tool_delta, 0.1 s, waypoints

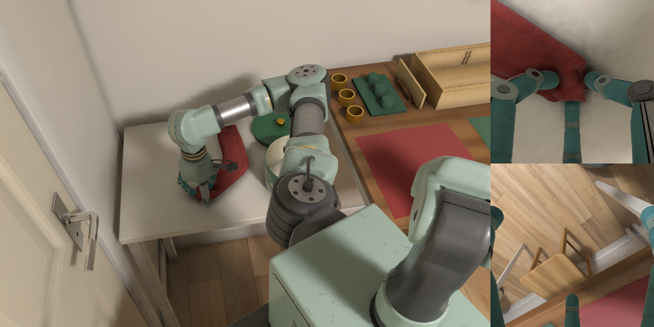R 435 730 399, 0 100 0, -49 0 87, 142, tips 0 -82 147, 71 41 147, -71 41 147. L -148 867 658, 0 100 0, 35 0 -93, 31, tips 0 23 146, 21 -12 146, -20 -12 147. Base. Camera 884, -3 75 66, 100 4 0

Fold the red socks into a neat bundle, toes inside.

R501500500500500500500 L500500502500500500495t500497500i498502501m503502500 B500500500
